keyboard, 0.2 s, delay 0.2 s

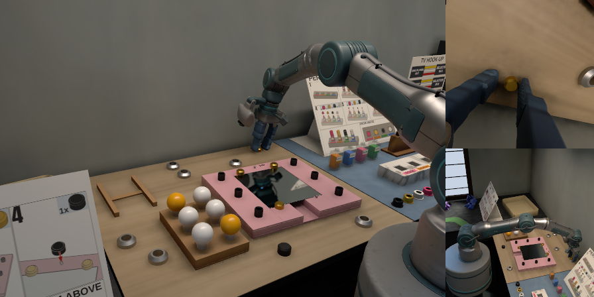R 138 497 1186, -21 98 -3, -77 -18 -61, 36. Base. Camera 514, 1 39 92, 100 -4 0

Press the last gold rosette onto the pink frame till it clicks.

> x36
